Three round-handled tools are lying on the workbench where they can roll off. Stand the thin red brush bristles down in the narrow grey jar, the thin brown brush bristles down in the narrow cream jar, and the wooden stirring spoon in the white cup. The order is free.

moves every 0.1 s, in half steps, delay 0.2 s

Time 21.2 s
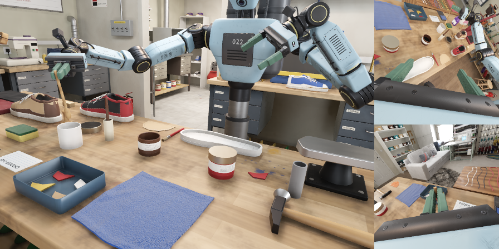C520 R406533431511527404401501489006e447528541 L551516456419559501473460588110e645539454

hold
hold
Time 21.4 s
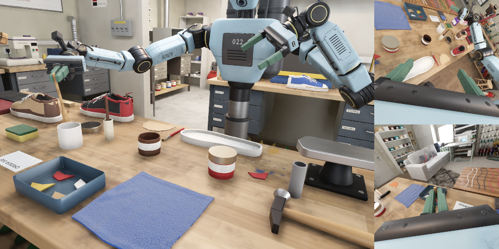C520 R406535430510527404401500489006e447528540 L551516456419558501473460588110e645539454

R503510501
R504520500
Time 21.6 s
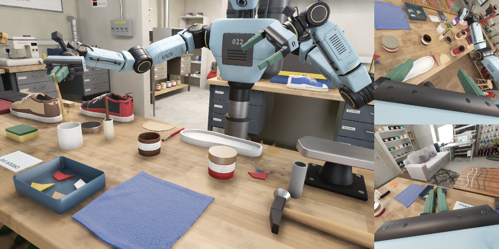C520 R406535430510527404401500489006e447528540 L551516456419558501473460588110e645539454

R504524500
R503526501
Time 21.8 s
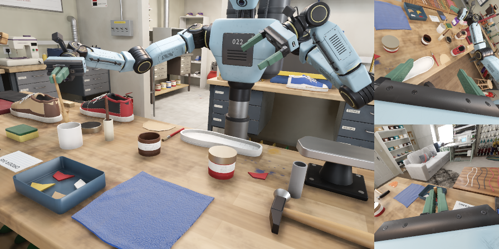C520 R406537430510527404401500489006e448529540 L551516456419558501473460588110e645539454

R502538499
R500550500
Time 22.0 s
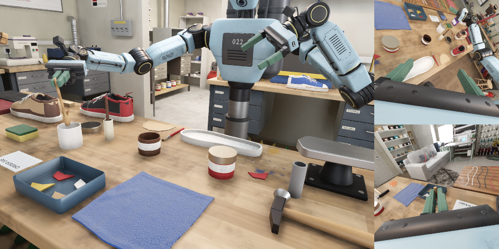C520 R407539430510527404401500489006e448530541 L551516456419558501473460588110e645539454

R500558500
R500554500
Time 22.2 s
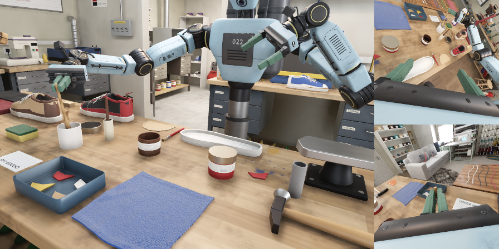C520 R407545430510527404401500489006e449532540 L551516456419558501473460588110e645539454

R502540499
R500528500
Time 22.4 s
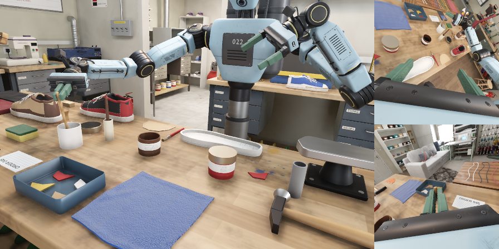C520 R407551430511527404401500489006e451533538 L551516456419559501473460588110e645539454

R498518501501500502500
R500510500
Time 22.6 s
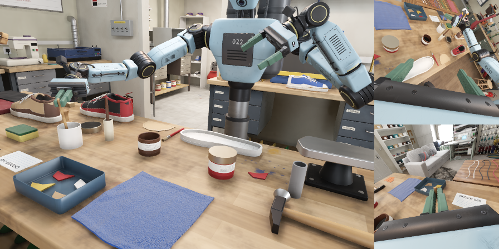C520 R407554430510527404401500489006e452533538 L551516456419558501473460588110e645539454

R499506498
hold
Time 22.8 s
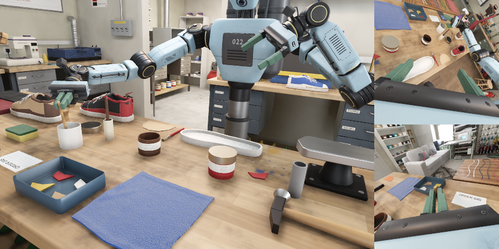C520 R407555430510527404401500489006e452533537 L551516456419558501473460588110e645539454

hold
hold
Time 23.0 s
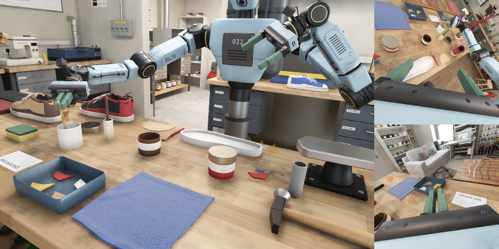C520 R407555430510527404401500489006e452533537 L551516456419558501473460588110e645539454

R500500500
hold
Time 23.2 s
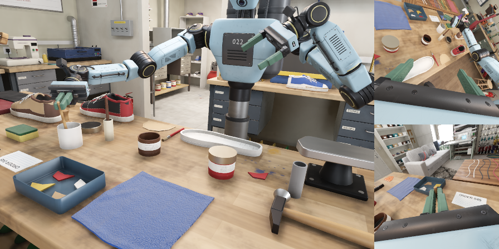C520 R407555429510527404401500489006e452533537 L551516456419558501473460588110e645539454

hold
hold
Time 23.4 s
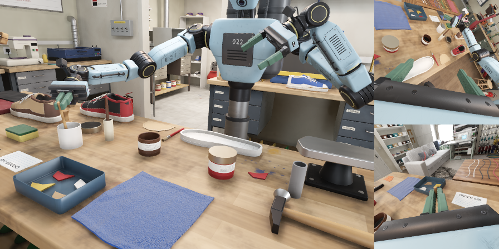C520 R407555429510527404401500489006e452533537 L551516456419558501473460588110e645539454

R498500501500500500533
hold
hold
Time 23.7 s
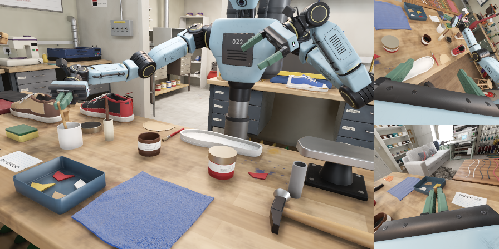C520 R407555429510527404401500489007e452533537 L551516456419558501473460588110e645539454

hold
hold
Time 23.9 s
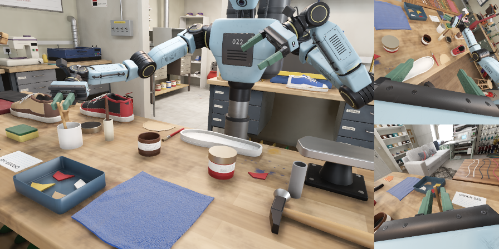C520 R407555430510527404401500489035e452533537 L551516456419558501473460588110e645539454

hold
R498496508 L492502498499498498460
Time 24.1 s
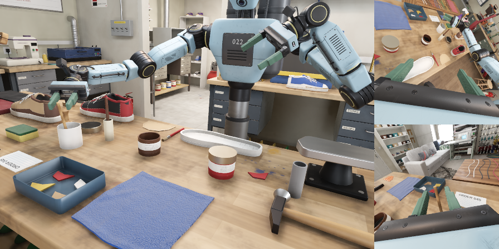C520 R407555430510527404401500489039e452533537 L551516456419558501473460588110e645539454

R498488530 L471504495500494496460
R498478553 L442512498499490491460
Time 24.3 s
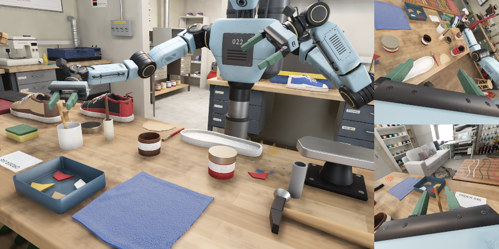C520 R407554431510527404401500489039e451533538 L549517456419559500471461587100e644539454

R503466572 L415528511496484486460
R508460580503502501500 L402542524494478483460
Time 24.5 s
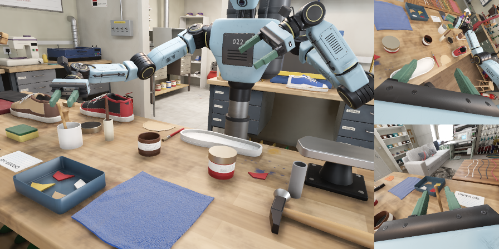C520 R406551438510527404401500490039e449537546 L542518456422562496466463586072e638538451

R514460583508504502500 L405550536492476484466
R519462583515508505500 L416558543493478485500
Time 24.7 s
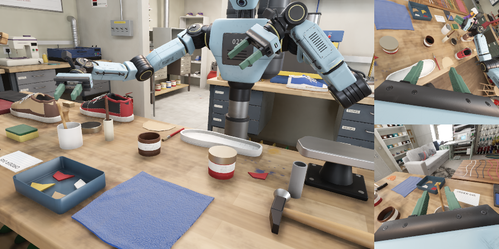C520 R407548445509528404400499491039e445540558 L533522458426566491459466584050e625537448

R523468585523512507500 L427564549493478485500
R527472585530516507500e472446598 L437568549493476485500e410500511
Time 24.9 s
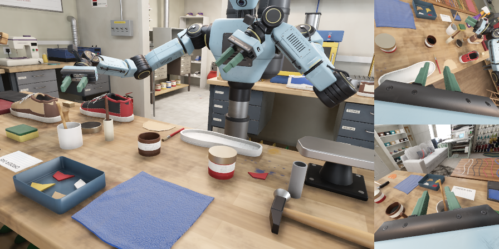C520 R410543456504536407400497495039e442538570 L522530464432571481448471581030e613538448

R530474585532518506500 L446572546493476485500e428476503
R532474584531518509500 L451576538491476486500e435462498
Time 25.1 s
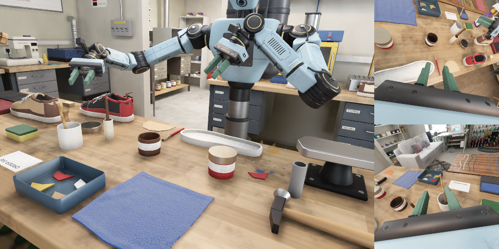C520 R412541463498544410400495500039e439532581 L516535469436573475442475577030e603538449

R533476586531518509500 L452580533493476488500e433460502
R535482586533520508500 L453584527494478487500e428462510
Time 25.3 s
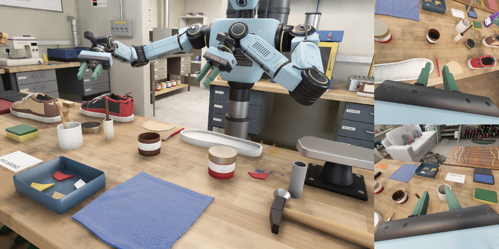C520 R415538472491553416401492506039e437524590 L511544473443576468434481572030e596534449

R535484586533520508500 L454584522494478487500e425462516
R534486585529516508500 L457588518493478488500e423464525
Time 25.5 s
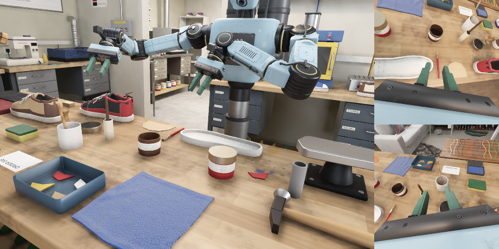C520 R420536482483563424401488512039e436518596 L505553476450577461427486566030e588530450

R531488580523512507500 L461594513493478488500e424470533
R525492567517510504500 L468590509493478488500e431476536
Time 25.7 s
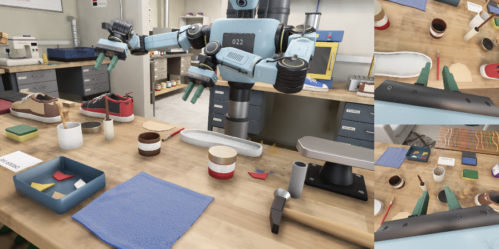C520 R425534494475571434403482518039e437512602 L499566479459579453419493559030e579526453

R516496549 L479578501495484492500e450494534
R509498530 L488564500497490495500e474514526
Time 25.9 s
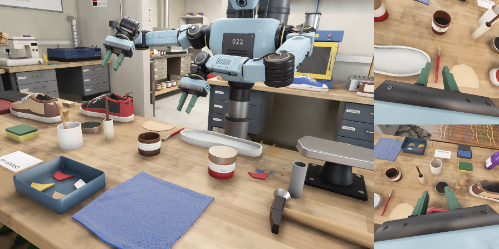C520 R427533500472574439404480520039e438506607 L496576480467579448415498552030e571523457

R506498513502500499500 L496546500
L499530498
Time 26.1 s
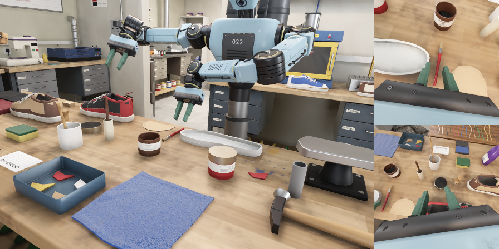C520 R428533503472574439404480520039e439501611 L495582480470579446413500549030e568524460

L499514498500500500500
hold
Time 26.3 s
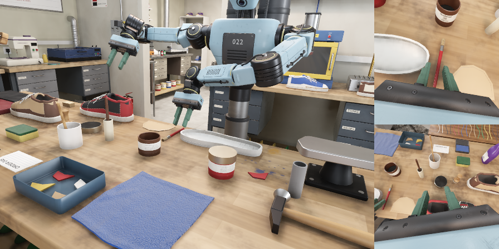C520 R428533503472574439404480520039e439500611 L495584480470579446413500549030e568526461

hold
hold
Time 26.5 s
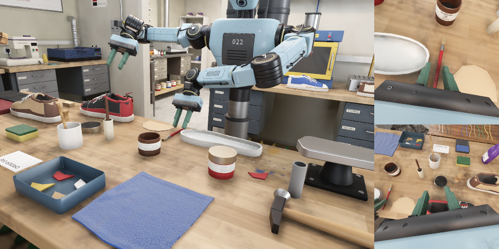C520 R428533503472574439404480520039e439501611 L495585480470579446413500549030e568527461

L500502500
L497506499
L497508499
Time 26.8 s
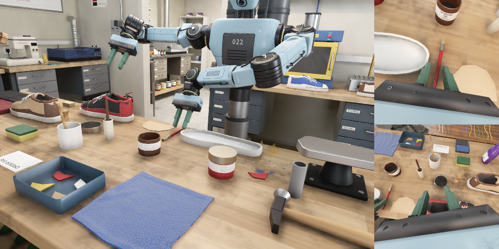C520 R428533503472574439404480520039e439501611 L495585480470579446413500549030e568527461

L499508498
L499510498
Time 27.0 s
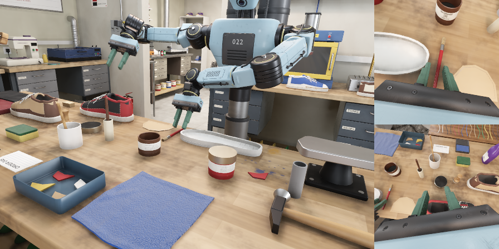C520 R428533503472574439404480520039e439501611 L494586480470579446413500549030e567527461

L499510498
L500508500
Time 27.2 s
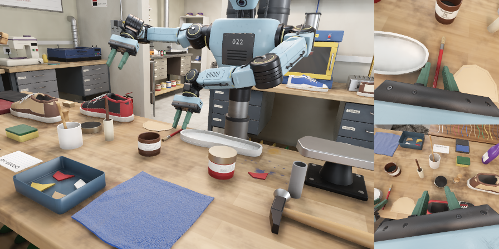C520 R428533503472574439404480520039e439501611 L494587480470579446413500549030e568528462

L500510500500502500500
L500510500
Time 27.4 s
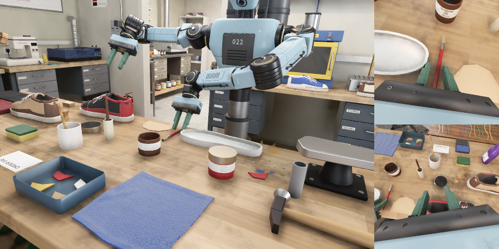C520 R428533503472574439404480520039e439501611 L494588480470579446413500549030e568528462

L500508500
L500506500
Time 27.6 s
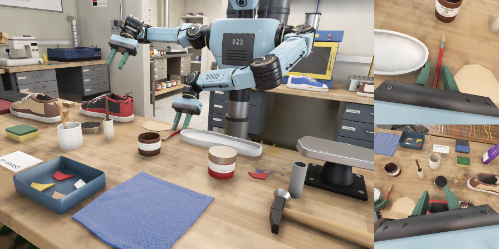C520 R428533503472574439404480520039e439501611 L494589480469579447413500550030e568529462

L501508502
L500508500
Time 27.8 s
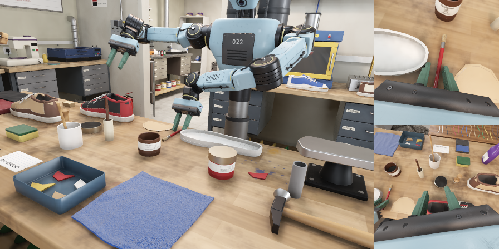C520 R428533503472574439404480520039e439501611 L494590480469579447413500550030e568529462

L500500500
hold
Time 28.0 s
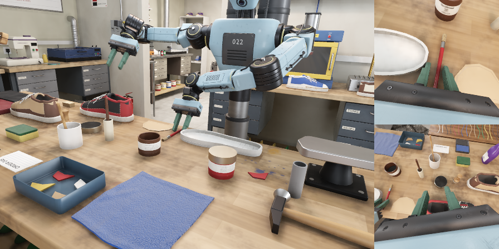C520 R428533503472574439404480520039e439501611 L494590480469578446413500550030e568529462

hold
hold
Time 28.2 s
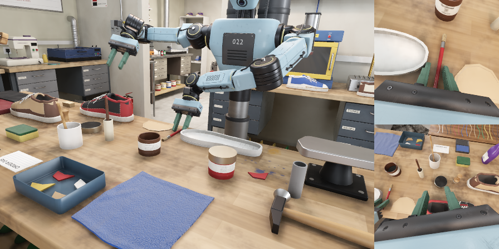C520 R428533503472574439404480520039e439501611 L494590480469579447413500550030e568529462

hold
hold
L500500500500500500470
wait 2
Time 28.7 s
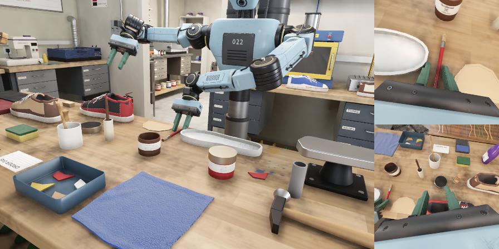C520 R428533503472574439404480520039e439501611 L494590480469579447413500550030e568529462

hold
hold
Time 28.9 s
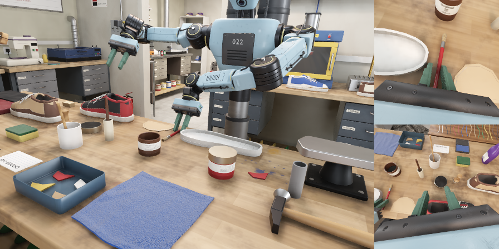C520 R428533503472574439404480520039e439501611 L494590480469579447413500550009e568529462

hold
L500496500
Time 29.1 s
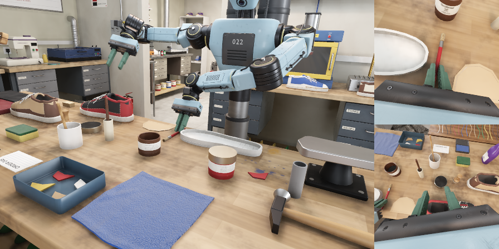C520 R428533503472574439404480520039e439501611 L494590480469579447413500550009e568529462

L500488500
L500476500
L501460502
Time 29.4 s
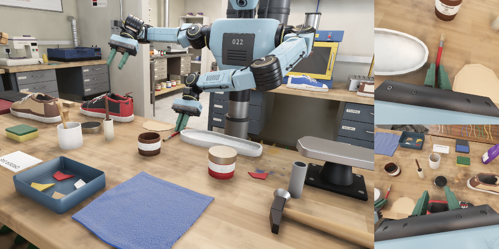C520 R428533503472574439404480520039e439501611 L494589480469579447413500550009e568528462

L500452500
L498450501
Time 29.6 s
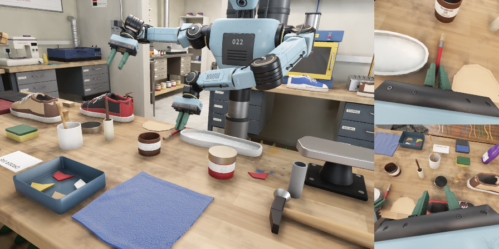C520 R428533503472574439404480520039e439501611 L494586480469579447413500550009e568526461

L500456500
L500476500
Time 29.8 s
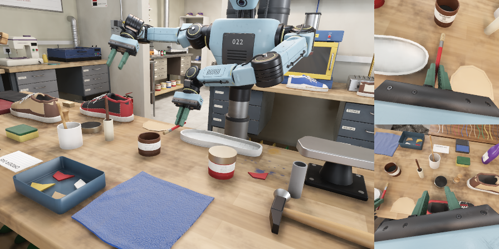C520 R428533503472574439404480520039e439501611 L494579480469579447413500550009e568524460

hold
hold
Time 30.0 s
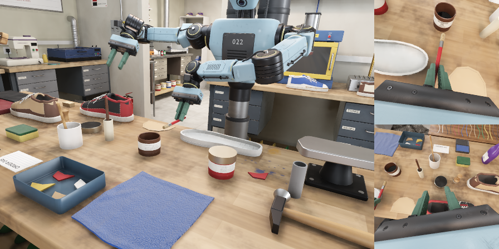C520 R428533503472574439404480520039e439501611 L494576480469579447413500550009e568522459

hold
L506480494495508492500
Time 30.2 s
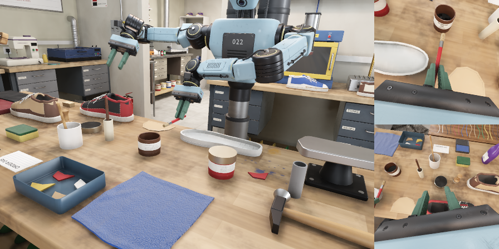C520 R428533503472574439404480520039e439501611 L494576480469579447413500550009e567522459

L514456482487520480500
L529434460481532467500
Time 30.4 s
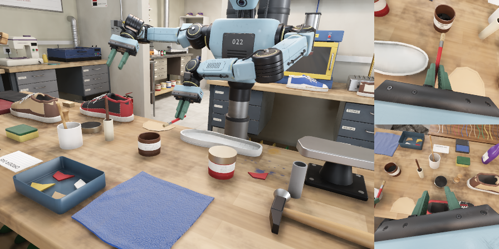C520 R428533503472574439404480520039e439501611 L495573478470578445416506554009e567521459

L545422441478538457500
L554424428479542452500
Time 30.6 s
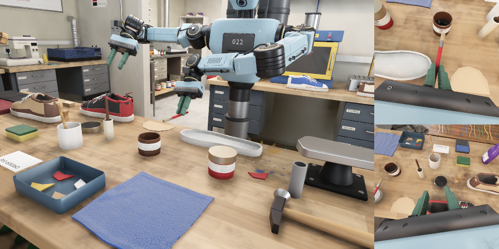C520 R428533503472574439404480520039e439501611 L498567475472578443423517561009e569514456

L560430422480542449500
L564440417480542449500
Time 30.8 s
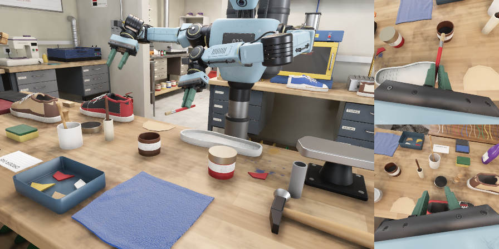C520 R428533503472574439404480520039e439501611 L505557465478577440444540572009e574504451

L566446414480542449500
L567452411481542448500
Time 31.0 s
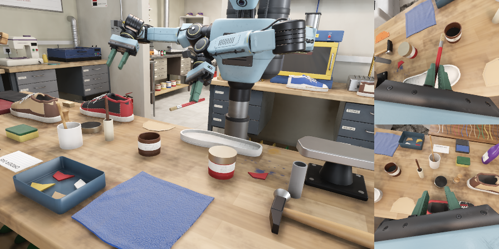C520 R428533503472574439404480520039e439501611 L511552458481576438459552575009e580496448

L568458412485540446500
L570462411487540445500
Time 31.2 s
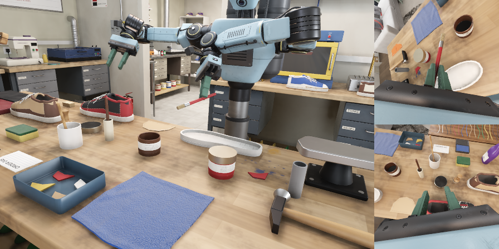C520 R428533503472574439404480520039e439501611 L518547448485574435483563576009e588489445

L570464409487540445500e571448493
L570468409488540444500e567454498
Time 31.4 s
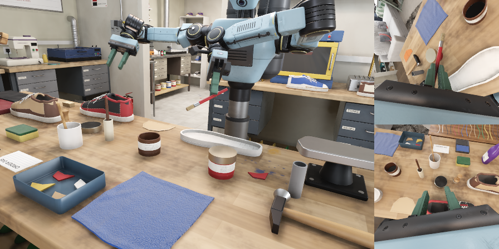C520 R428533503472574439404480520039e439501611 L526543438491573432509568572009e597483443

L570472409490538443500e564462500
L569476407493538443500
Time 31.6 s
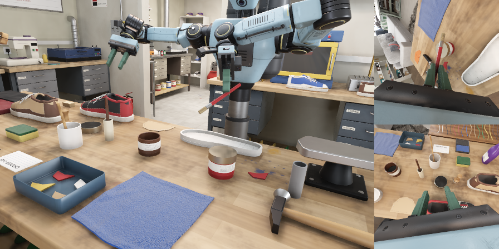C520 R428533503472574439404480520039e439500611 L535539425496571429540566564009e604478443

L571478406492538442500
L574482407493538440500
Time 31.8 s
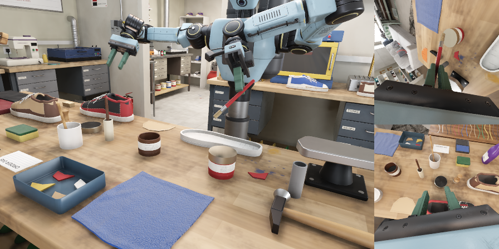C520 R428533503472574439404480520039e439500611 L543536414501569427562556554009e611474443

L574484407498536440500
L574490404498536440500
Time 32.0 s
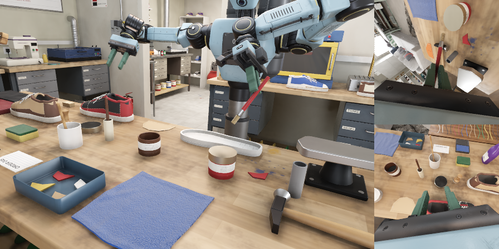C520 R428533503472574439404480520039e439500611 L549535407504566425577546545009e617472443

L570498409499534442500e539512499
L561506421500528451500e532526494
